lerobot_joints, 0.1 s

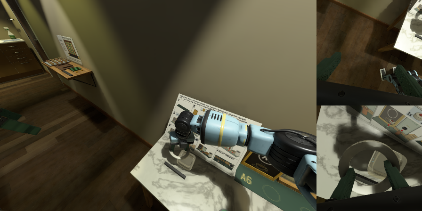R joints 95 18 -96 82 77 -78 56, 509 -64 78, 1 0 -100, 17 -98 0, 59. L joints 145 99 -92 130 -78 94 -166, 343 421 393, 39 -15 -91, -35 -94 1, 110. Torso joints 460. Base. Camera 166 10 631, 78 9 -62, 12 -99 0
{"right_j1.pos": 95.3, "right_j2.pos": 17.8, "right_j3.pos": -95.7, "right_j4.pos": 81.9, "right_j5.pos": 77.1, "right_j6.pos": -78.1, "right_j7.pos": 56.1, "right_grip.pos": 53, "left_j1.pos": 144.9, "left_j2.pos": 98.5, "left_j3.pos": -91.7, "left_j4.pos": 129.7, "left_j5.pos": -77.6, "left_j6.pos": 94.1, "left_j7.pos": -166.0, "left_grip.pos": 100, "t1.pos": 459.8, "forward.pos": 0.0, "left.pos": 0.0, "turn_left.pos": 0.0}

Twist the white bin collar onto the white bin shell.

{"right_j1.pos": 96.6, "right_j2.pos": 27.6, "right_j3.pos": -95.8, "right_j4.pos": 94.5, "right_j5.pos": 77.1, "right_j6.pos": -79.3, "right_j7.pos": 61.2, "right_grip.pos": 61, "left_j1.pos": 145.1, "left_j2.pos": 98.4, "left_j3.pos": -91.5, "left_j4.pos": 129.7, "left_j5.pos": -77.5, "left_j6.pos": 94.3, "left_j7.pos": -165.9, "left_grip.pos": 100, "t1.pos": 459.1, "forward.pos": 0.1, "left.pos": 0.0, "turn_left.pos": 0.0}
